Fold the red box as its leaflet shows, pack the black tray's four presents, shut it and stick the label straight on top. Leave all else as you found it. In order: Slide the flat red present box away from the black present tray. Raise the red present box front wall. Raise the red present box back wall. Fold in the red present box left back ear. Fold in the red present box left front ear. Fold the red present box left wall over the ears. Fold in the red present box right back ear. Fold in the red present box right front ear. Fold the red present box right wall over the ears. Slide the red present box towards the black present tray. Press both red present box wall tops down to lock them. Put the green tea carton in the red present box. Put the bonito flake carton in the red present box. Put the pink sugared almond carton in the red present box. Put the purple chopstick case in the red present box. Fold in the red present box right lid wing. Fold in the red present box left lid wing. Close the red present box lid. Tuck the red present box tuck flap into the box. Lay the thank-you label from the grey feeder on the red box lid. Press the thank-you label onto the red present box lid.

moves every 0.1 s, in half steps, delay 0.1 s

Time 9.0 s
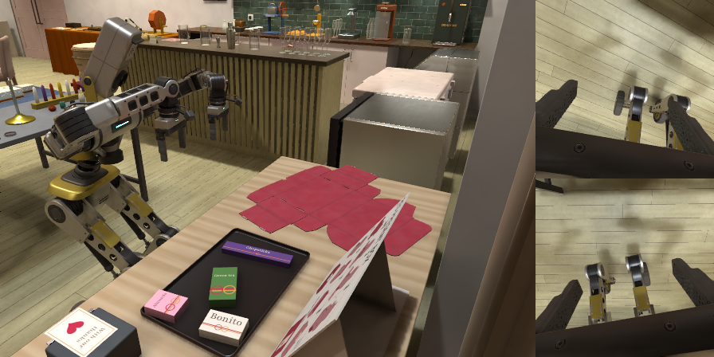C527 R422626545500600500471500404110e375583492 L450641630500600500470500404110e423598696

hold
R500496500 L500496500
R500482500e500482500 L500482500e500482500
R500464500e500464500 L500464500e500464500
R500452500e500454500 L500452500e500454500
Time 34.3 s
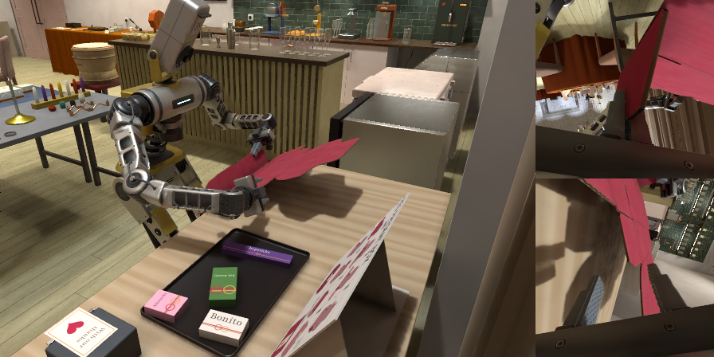C527 R496645517536530588470414541055e410630495 L485658616469539413580462454003e444648706

R513496530504490500497
R528494563510480500489
R536498585512476498500
R534504587512476496473
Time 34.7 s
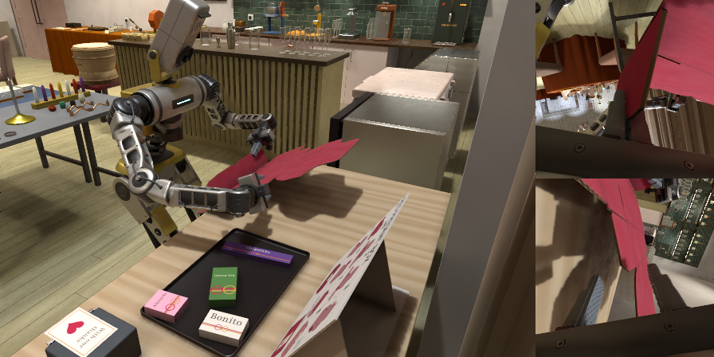C527 R500644526528526593466412534055e419631500 L485659616469539413580462454003e444648706

R528506575512480496500
R521506557508486498460
R513504530504494498460
R504502510500498498483
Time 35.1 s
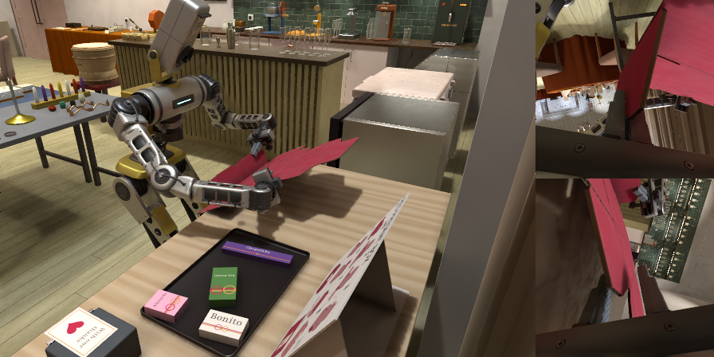C527 R505645540516518597460411523005e428632508 L485659616469539413580462454003e444648706

R500502500500500500500
R500502500500500498500 L502504500502500504500
R502506498494500488500 L508498498510500518500
R504510498485500476500 L514492494519500532500
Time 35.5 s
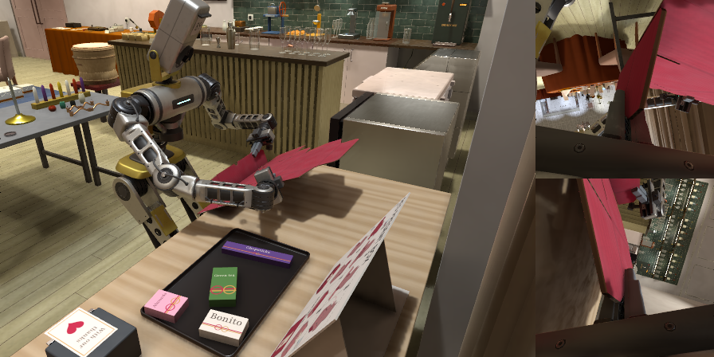C527 R505645541516518597458412523003e427632508 L485658616468539414581464454003e447647706

R504514498481500468500 L518488492525500539500
R500516500479500465500 L520488489525500543500
R496520502477500463500 L522488489527500543500
R494524504475500461500 L522488489527498543500
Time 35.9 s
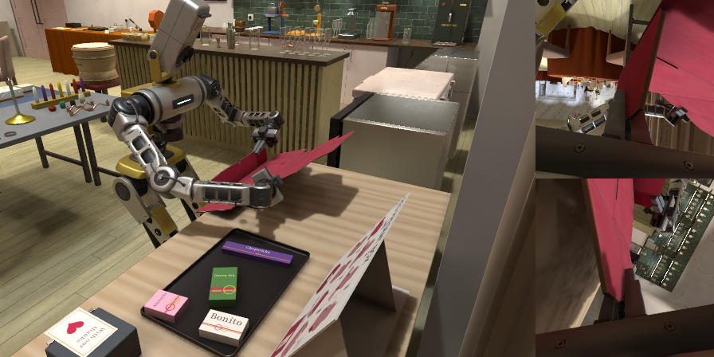C527 R505648540521526594440427534003e423634506 L488655614456542421586496450003e462643705

R492524506477500463500 L522492487527498545500e559492472
R488520506479498467500 L524496487527500545500e555498465
R488516506483498470500 L524502485527500545500e551502461
R490512506485500476500 L522506487527500543500e543504459
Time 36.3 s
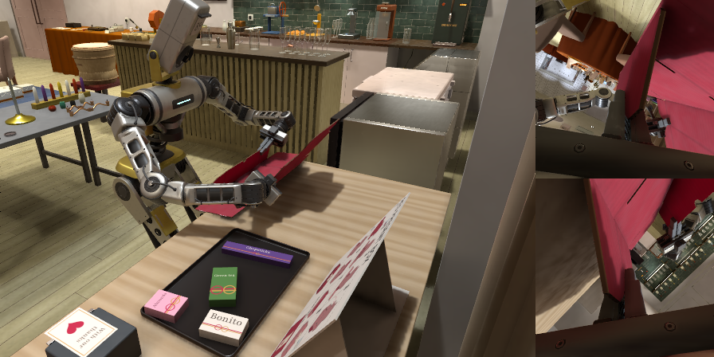C527 R503652542530534589424453544003e416638504 L494653611440539430580538453003e474642699

R492506504487500480500 L520510487527498541500
R494500504490500484500 L518514490523500537500
R496500502494500488500 L512512492519500530500
R496500502494498488500 L508508496510500516500
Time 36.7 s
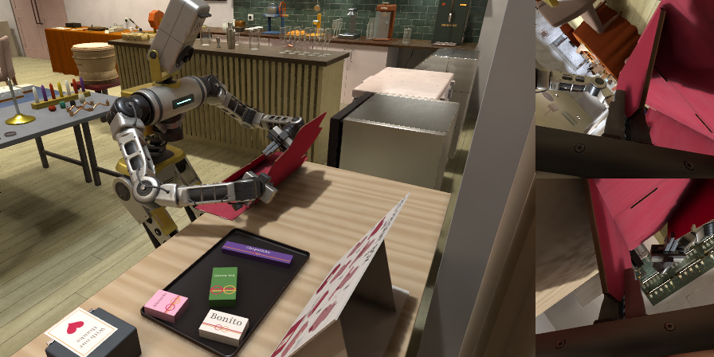C527 R502653543534536587419464547003e412640503 L497655609431532435566565462003e480643691

R492500504490500482500e480500491 L498500500498500494500
R488500506485500476500 L488492506485500474500
R486500508483500472500 L480488511477500461500
R484500508481500468500 L476488513475500455500
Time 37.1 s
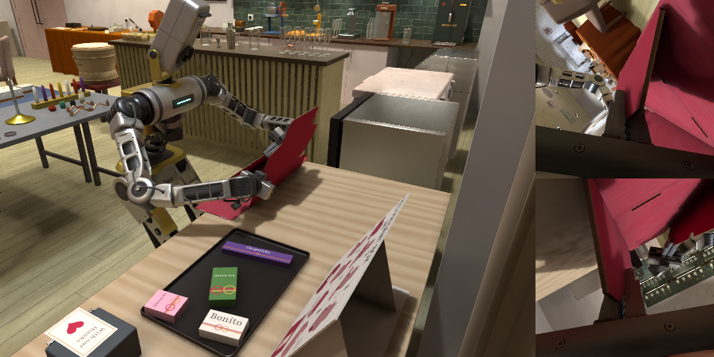C527 R500652544538538584415478549003e406640501 L496654610435535433572555459003e477642695

R484502508483500470500 L476492515473500453500
R486504506485500474500 L474494515473502451500
R492510502488500486500 L474500515473502453500e443504535
R498514498490500496500 L476502515475500455523e437512528
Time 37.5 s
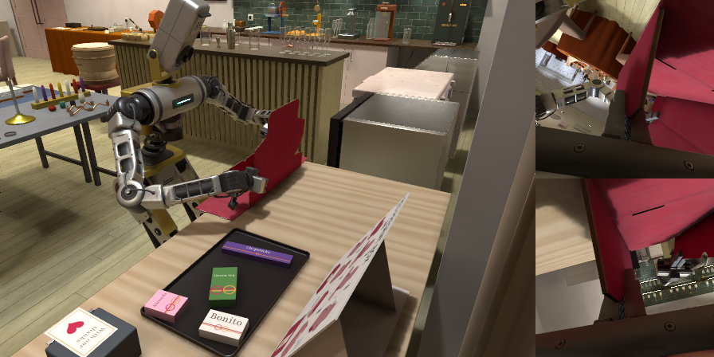C527 R497651546546539580413500550003e400642500 L491652613449541425586517451003e466641705

R500516496492500502500 L476506511475500455500
L480502505475502457500
R502516496494500504500 L488500500483502472500
hold
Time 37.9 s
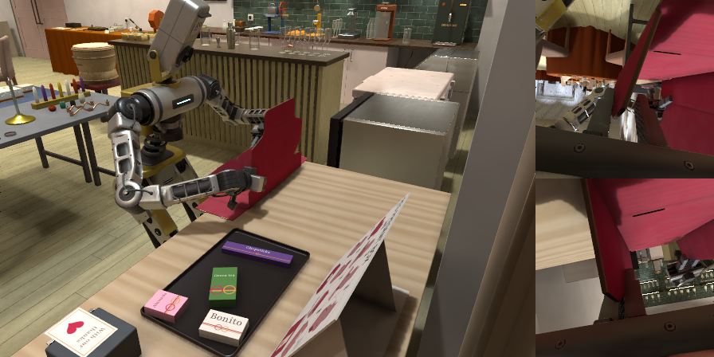C527 R496651546546540579413502550003e400642500 L486652615462541417585479451026e454644707

L502500500500500500500
L502500500
L502496504
L503468526498500498500
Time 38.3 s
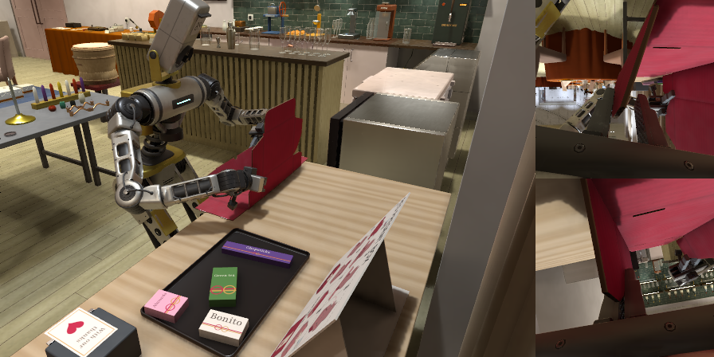C527 R497651546546540579413501550003e401642500 L486652615463541417585479451026e454644707

L511442546498498496493
L549456537502484502500
L592484514506470512494
L618500501508462516500
